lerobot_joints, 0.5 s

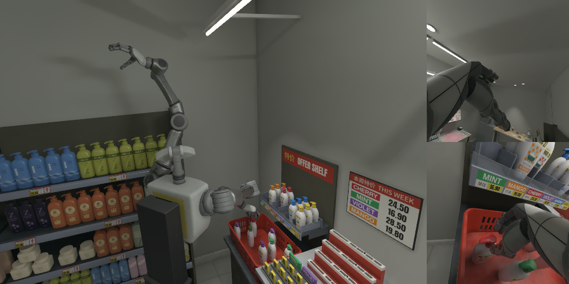R joints 76 15 -102 48 -125 76 -42, 728 -120 801, 22 -2 -97, 34 -94 9, 34, tips 14 26 134, 25 76 135, 7 76 135, -11 44 71. L joints 151 15 62 58 144 -56 70, 60 358 2042, -63 76 -17, 57 29 -77, 104, tips 9 10 133, 25 -112 135, 6 -113 135, -11 -113 131. Torso joints 799. Base. Camera -729 -760 1855, 81 54 -25, 54 -84 -7
{"right_j1.pos": 75.6, "right_j2.pos": 15.2, "right_j3.pos": -101.8, "right_j4.pos": 47.9, "right_j5.pos": -125.2, "right_j6.pos": 76.2, "right_j7.pos": -41.9, "right_grip.pos": 33, "right_thumb_x.pos": 14.5, "right_thumb_y.pos": 25.5, "right_thumb_z.pos": 134.0, "right_index_x.pos": 25.5, "right_index_y.pos": 75.7, "right_index_z.pos": 135.3, "right_middle_x.pos": 7.1, "right_middle_y.pos": 75.7, "right_middle_z.pos": 135.0, "right_ring_x.pos": -11.0, "right_ring_y.pos": 43.5, "right_ring_z.pos": 71.2, "left_j1.pos": 150.6, "left_j2.pos": 15.0, "left_j3.pos": 61.7, "left_j4.pos": 58.0, "left_j5.pos": 144.0, "left_j6.pos": -56.4, "left_j7.pos": 69.9, "left_grip.pos": 100, "left_thumb_x.pos": 8.8, "left_thumb_y.pos": 10.0, "left_thumb_z.pos": 133.1, "left_index_x.pos": 24.9, "left_index_y.pos": -112.4, "left_index_z.pos": 134.9, "left_middle_x.pos": 6.5, "left_middle_y.pos": -112.6, "left_middle_z.pos": 135.3, "left_ring_x.pos": -11.4, "left_ring_y.pos": -113.3, "left_ring_z.pos": 131.3, "t1.pos": 799.1, "forward.pos": 0.0, "left.pos": 0.0, "turn_left.pos": 0.0}

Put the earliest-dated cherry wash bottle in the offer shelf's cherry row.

{"right_j1.pos": 72.5, "right_j2.pos": 11.0, "right_j3.pos": -101.7, "right_j4.pos": 39.3, "right_j5.pos": -126.2, "right_j6.pos": 73.2, "right_j7.pos": -43.6, "right_grip.pos": 5, "right_thumb_x.pos": 16.1, "right_thumb_y.pos": 35.2, "right_thumb_z.pos": 134.0, "right_index_x.pos": 25.5, "right_index_y.pos": 66.0, "right_index_z.pos": 135.3, "right_middle_x.pos": 7.1, "right_middle_y.pos": 66.0, "right_middle_z.pos": 135.0, "right_ring_x.pos": -11.0, "right_ring_y.pos": 43.9, "right_ring_z.pos": 70.5, "left_j1.pos": 150.5, "left_j2.pos": 15.0, "left_j3.pos": 61.7, "left_j4.pos": 58.1, "left_j5.pos": 144.0, "left_j6.pos": -56.4, "left_j7.pos": 69.9, "left_grip.pos": 100, "left_thumb_x.pos": 8.8, "left_thumb_y.pos": 10.0, "left_thumb_z.pos": 133.1, "left_index_x.pos": 24.9, "left_index_y.pos": -112.4, "left_index_z.pos": 134.9, "left_middle_x.pos": 6.5, "left_middle_y.pos": -112.6, "left_middle_z.pos": 135.3, "left_ring_x.pos": -11.4, "left_ring_y.pos": -113.3, "left_ring_z.pos": 131.3, "t1.pos": 799.2, "forward.pos": 0.0, "left.pos": 0.1, "turn_left.pos": 0.0}
